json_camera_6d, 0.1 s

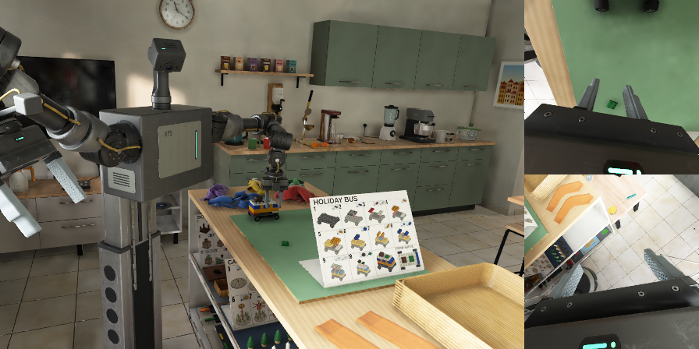R -302 50 580, 51 83 22, -8 31 -95, 110. L 48 132 1711, -5 97 25, 99 1 16, 43. Base. Camera 702, 5 -97 -26
{"right": {"position": [-0.302, 0.050, 0.580], "rotation": [0.853, -0.469, -0.228, -0.084, 0.309, -0.948], "gripper": 0.110}, "left": {"position": [0.048, 0.132, 1.711], "rotation": [-0.156, -0.259, 0.953, 0.987, 0.008, 0.163], "gripper": 0.043}, "base": [0.000, 0.000, 0.000]}

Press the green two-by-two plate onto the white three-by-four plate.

{"right": {"position": [-0.303, 0.050, 0.580], "rotation": [0.853, -0.469, -0.228, -0.083, 0.309, -0.947], "gripper": 0.110}, "left": {"position": [0.066, 0.147, 1.669], "rotation": [-0.096, -0.260, 0.961, 0.994, 0.023, 0.105], "gripper": 0.043}, "base": [0.000, 0.000, 0.000]}
